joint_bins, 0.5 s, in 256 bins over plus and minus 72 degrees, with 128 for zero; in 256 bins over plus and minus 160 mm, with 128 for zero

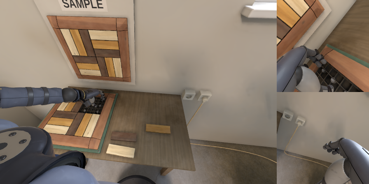R joints 102 95 -69 133 -91 86 -141, 381 -360 386, 0 0 -100, 100 0 0, 96, tips 15 -12 123, 21 106 124, 4 106 125, -13 107 122, -28 104 102. L joints 66 93 -104 109 33 -14 53, 437 456 70, 13 -1 -99, -98 12 -13, 53, tips 15 -13 125, 24 -80 126, 6 -80 125, -10 -41 66, -21 -39 60. Torso joints 762. Base. Head 24 47. Camera 123 33 654, 62 28 -73, 41 -91 0

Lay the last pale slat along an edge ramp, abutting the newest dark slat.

128 128 128 128 128 128 128 255 128 128 128 128 128 128 128 128 128 128 128 128 128 128 128 119 126 140 124 235 130 4 141 128 128 128 128 128 128 128 128 128 128 128 128 128 128 128 128 128 128 128 128 128
